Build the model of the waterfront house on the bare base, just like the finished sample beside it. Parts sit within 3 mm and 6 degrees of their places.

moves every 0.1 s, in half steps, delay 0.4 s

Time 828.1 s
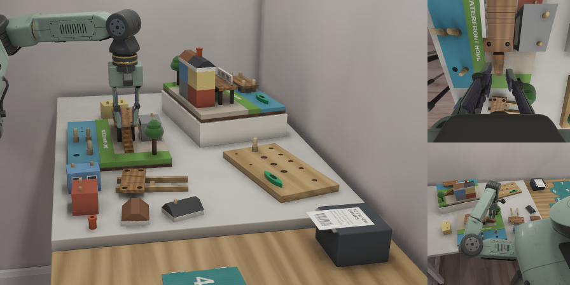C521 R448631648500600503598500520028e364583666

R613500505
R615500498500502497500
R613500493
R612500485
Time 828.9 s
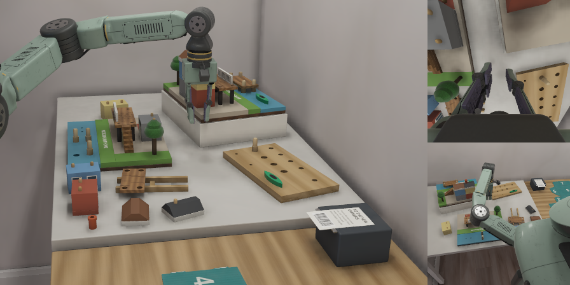C521 R495631654499600501598500519028e410584657

R578520483
R549526489
R524528497
R508528501
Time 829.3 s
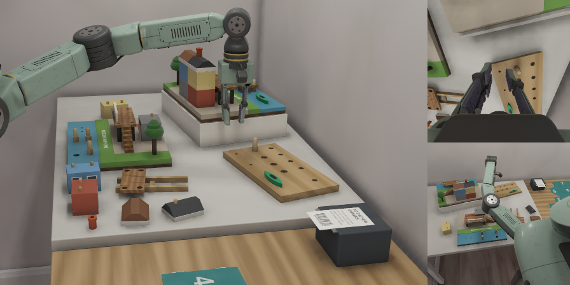C521 R518631650499600499598501518028e433587640

R501518502
hold
hold
hold
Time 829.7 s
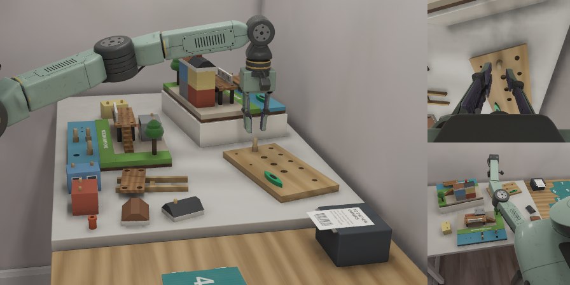C521 R527636648500600500598500518028e439590634

hold
R501506502
R501516502
R501528502
R500534500
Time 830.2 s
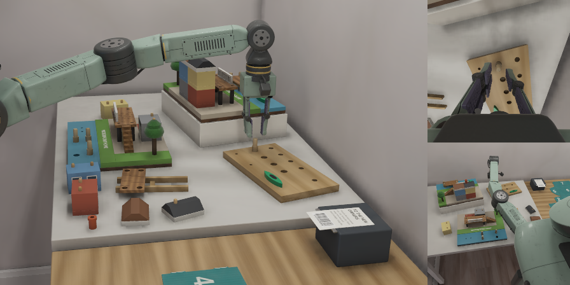C521 R527637648500600500598500518028e439590634

R500530500
R500522500
hold
hold
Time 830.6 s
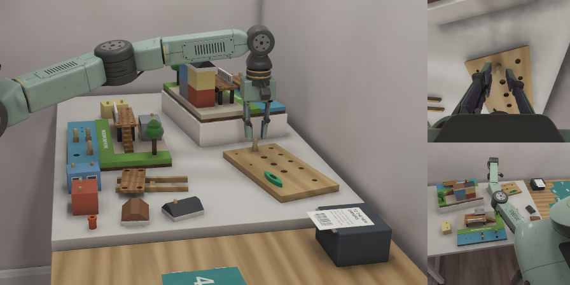C521 R527642648500600500598500518028e439593635

R500500500
R500500500500500500479
hold
hold
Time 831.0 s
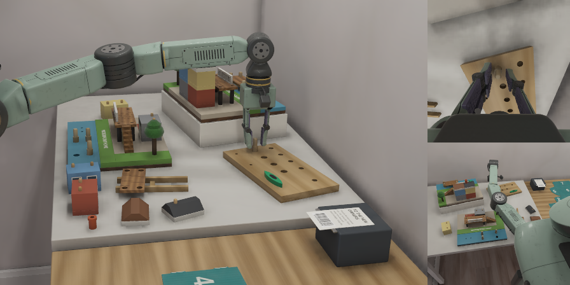C521 R527645648500600500598500518028e438594636

hold
hold
hold
hold
R500500500500500500497
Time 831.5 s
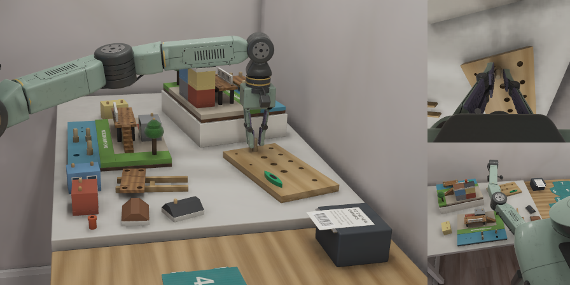C521 R527645648500600500598500518010e438594636

R500494500
R500482500
R494466500
R483456499
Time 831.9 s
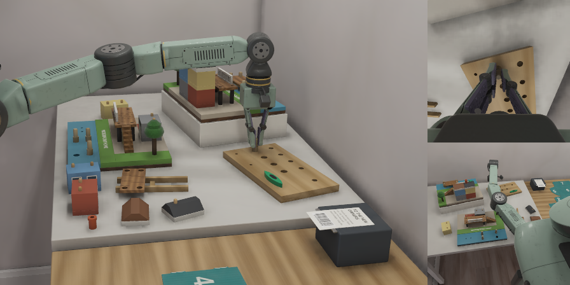C521 R527645648500600500598500518009e438594636

R459450496
R431444494
R411442492
R401442490
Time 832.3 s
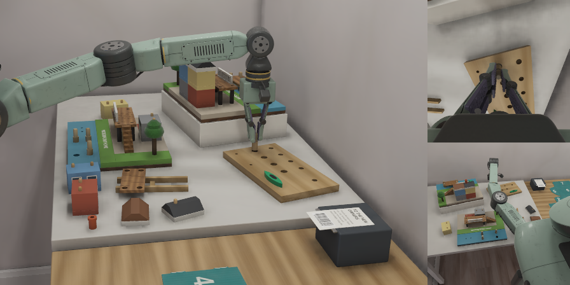C521 R526639648500600500598500518009e437591637

R400446489498498501500
R399446490
R399448490
R396452490
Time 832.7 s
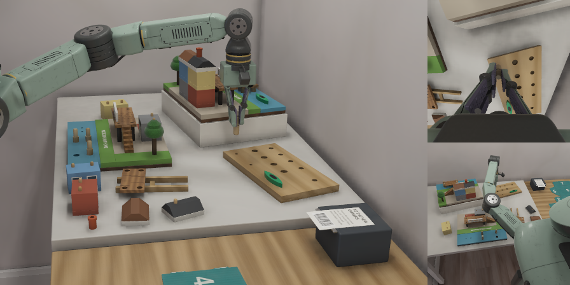C521 R509627646501600501598499518009e420583650

R393460489
R392468488
R389478488497498503500
R387488489
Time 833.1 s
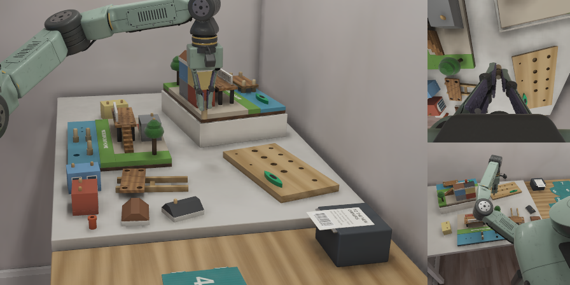C521 R488616643501600501598499519009e401576658

R385498489
R387506489
R386516488500498503500
R390526489
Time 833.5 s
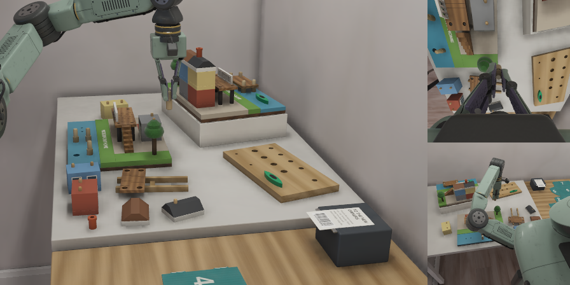C521 R465611640501600500598499520009e380574663

R393530489e397528497
R390534489e384514482
R395540488e380506469
R400554489e387522468
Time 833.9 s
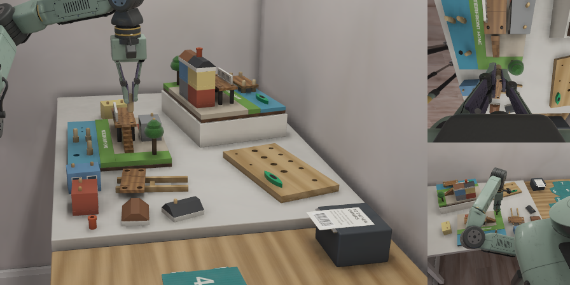C521 R441614638501600501598499521009e358578664

R418568491
R446578496
R473570497
R490554498
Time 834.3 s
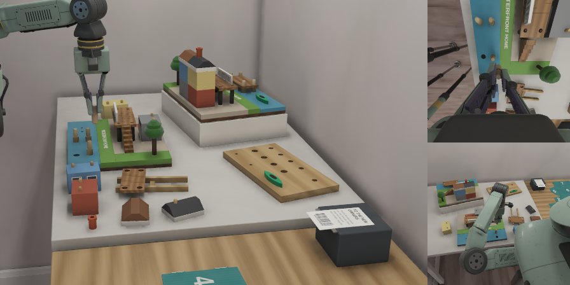C521 R419623635500600501598499521009e334582658

R497530500
hold
R500502500500498500500
hold
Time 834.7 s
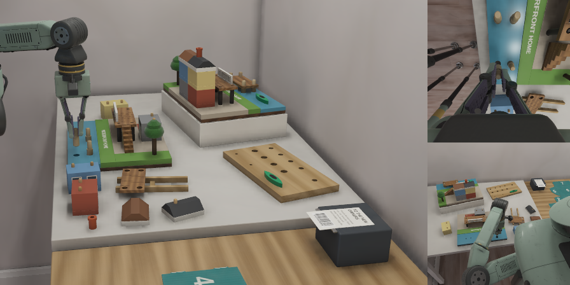C521 R411638634500600500598500521009e325591657

hold
hold
R500502500
R501506502
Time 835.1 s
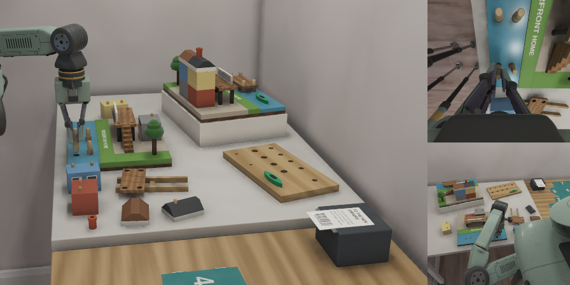C521 R411639634500600500598500521009e325592657

R503510500
R502512499
R500512500
R500510500
R500510500
R500512500
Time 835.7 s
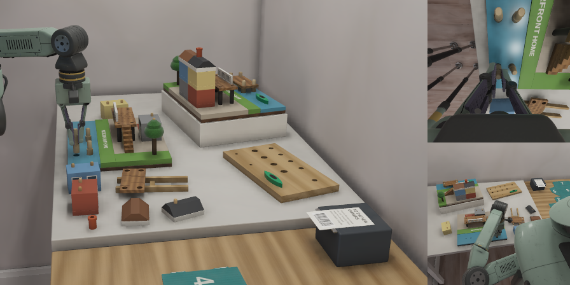C521 R412640634500600500598500521009e325592657

R500516500
R500512500
R500508500
hold
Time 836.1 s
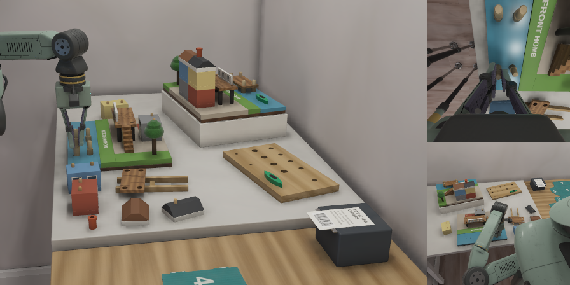C521 R411642634500600500598500521009e325594657

hold
R500500500
hold
hold
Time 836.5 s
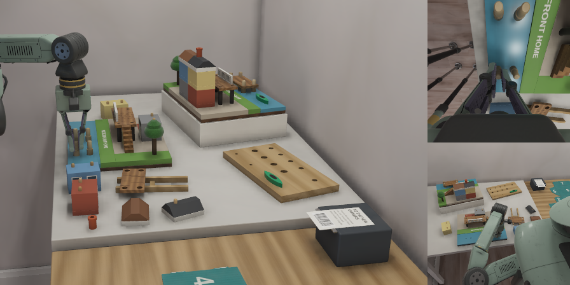C521 R411644634500600500598500521009e325594657

hold
R500500500500500500513
hold
hold
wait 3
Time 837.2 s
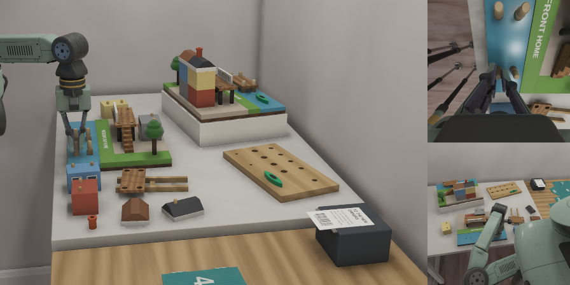C521 R411644634500600500598500521014e325594657

R500498500
R500490500
R502480499
R505468496
R512462490500502500540
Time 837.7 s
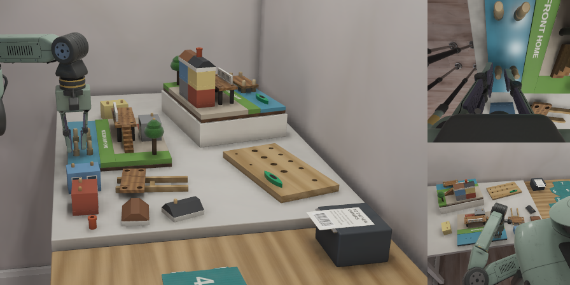C521 R411644634500600500598500521022e325594657

R532468473500504500540
R550482454500506500540
R567494437500506500540
R575500430500506500540
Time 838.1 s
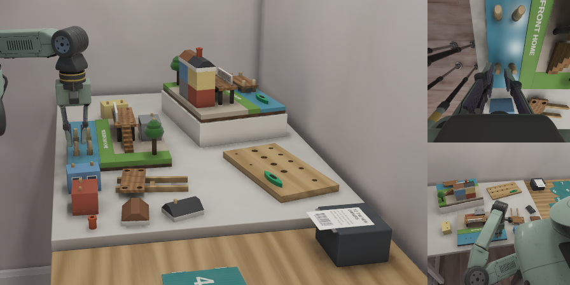C521 R413638633500600500598500521022e327591657

R578500425499508498500
R578500425499508498500
R579500426499506498500
R576502429499506498500e626490496
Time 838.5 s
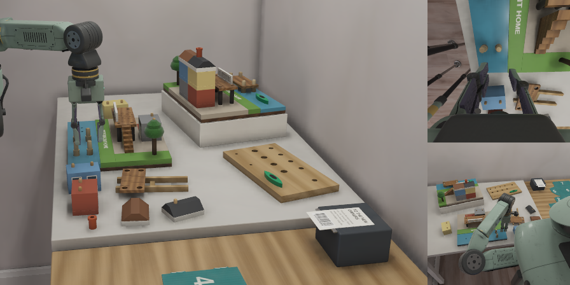C521 R426636621500600501599500517050e346583663

R568506435499506498500e618514496
R559516443499506498500e601516492
R541536462499504498500
R523548480
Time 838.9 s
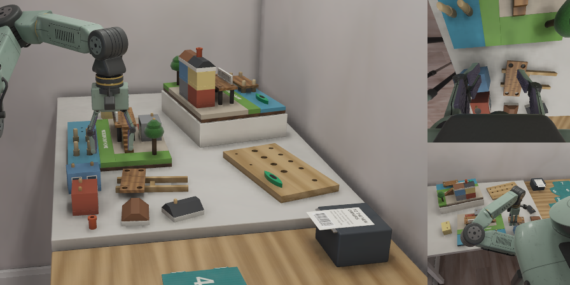C521 R442636606500600500599500512073e373577664

R508544493
R502530499
R500516500
R500506500500502500500
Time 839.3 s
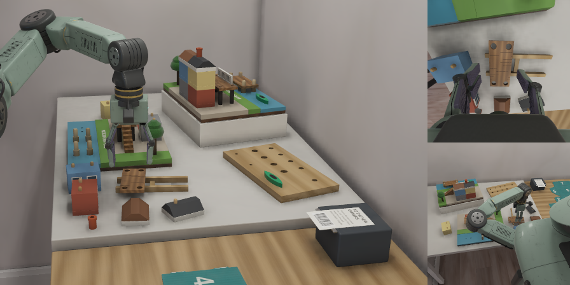C521 R452642597500600500600500509073e390580663

hold
hold
hold
R500506500
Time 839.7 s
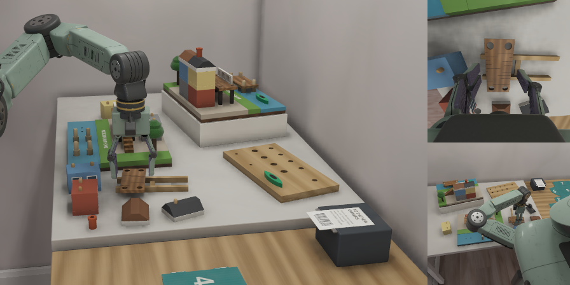C521 R452646597500600500600500508073e390582664

R500514500500502500500
R500518500
R500516500500502500500
R500510500
hold
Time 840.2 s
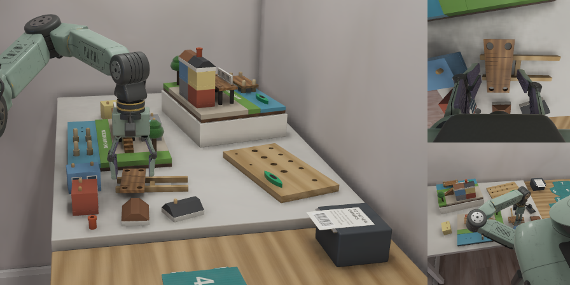C521 R452648597500600500600500507073e390583664

hold
R500500500500500500475
hold
hold
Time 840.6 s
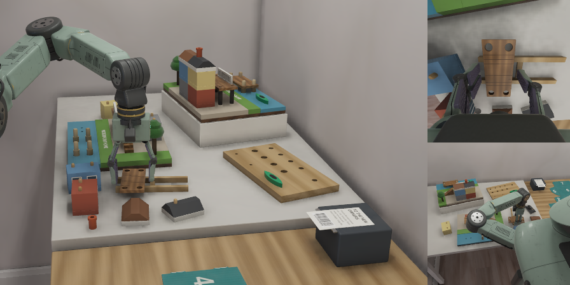C521 R452650597500600500600500507073e391584664

hold
hold
hold
hold
hold
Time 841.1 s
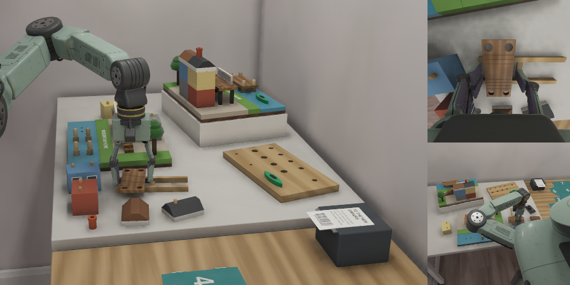C521 R452650597500600500600500507059e391584664

R500498500500500500490
R500488500
R498476504
R487460516500498500500
R477450531
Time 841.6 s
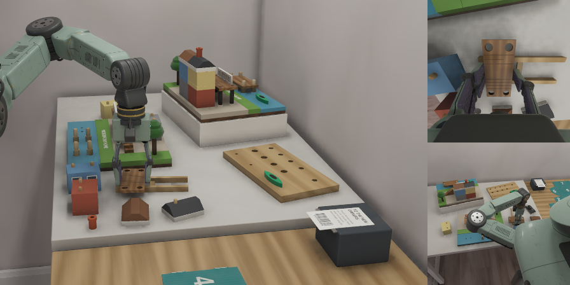C521 R452650597500600500600500507055e391584664

R459452554500496500500
R445464571500494500500
R437476581500492500500
R433480584501492502500
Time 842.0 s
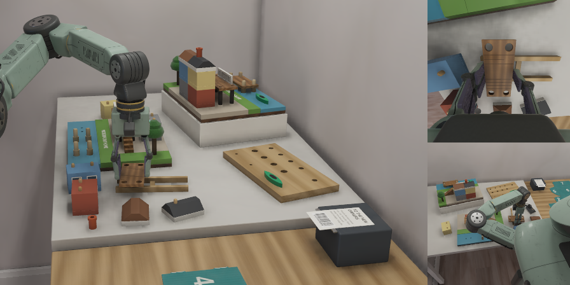C521 R450644600500600500600500507055e385581664

R434482583501492502500
R436482585501492502500
R437484583500492503500e396518481
R437486583500492503500e395488464
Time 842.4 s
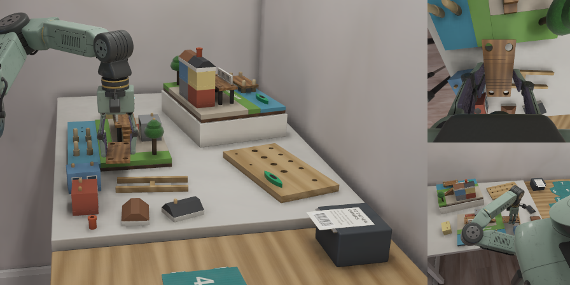C521 R438636614501600500599499512055e361584666

R437488581501492502500e402488460
R442494574503494500500e420504466
R458506555501496502500e444500472
R473518536501496502500e462486475
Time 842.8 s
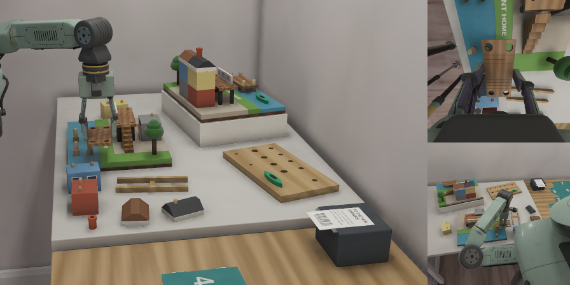C521 R424633632500600499598500517055e337587661

R487524516e478488484
R498524504500500500500e495500497
R500516500
R500506500
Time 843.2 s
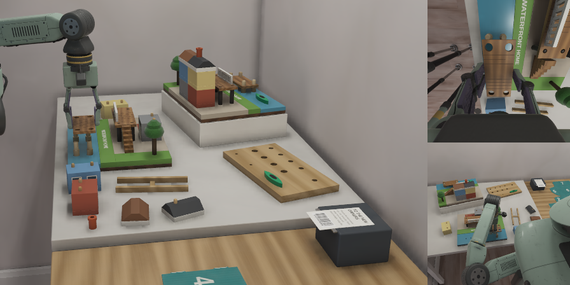C521 R413633646500600500598500521055e324586655

hold
hold
hold
R502502499
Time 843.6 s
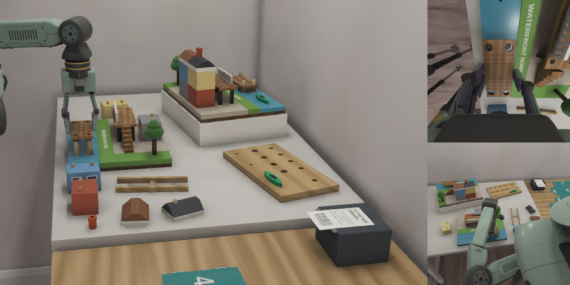C521 R412637647500600500598500522055e323586654

R503506500
R501510502500502500500
R500510500
R500510500
R500512500
R500512500
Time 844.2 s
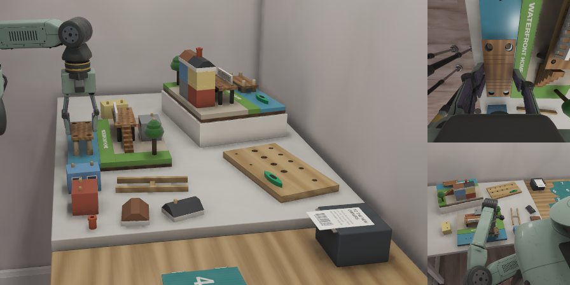C521 R413638647500600500598500522055e323587654

R500512500
R500510500
R500510500
R500512500
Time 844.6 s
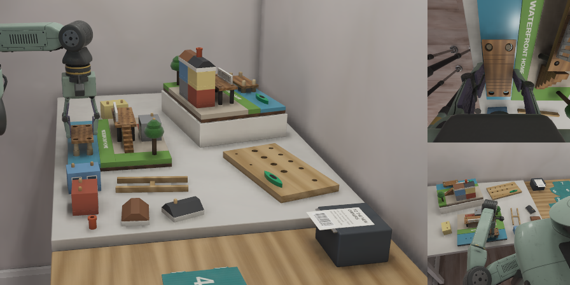C521 R413640647500600500598500521055e323588655

R500512500
R500512500
R500512500
R500510500
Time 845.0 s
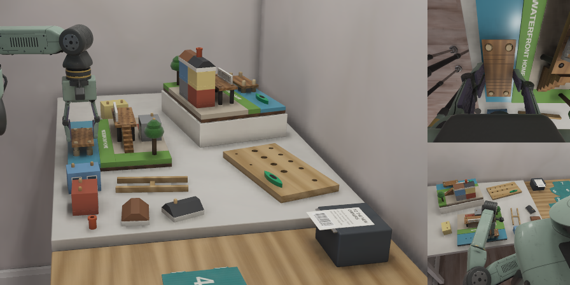C521 R413642647500600500598500521055e323589655

hold
hold
R500500500
hold
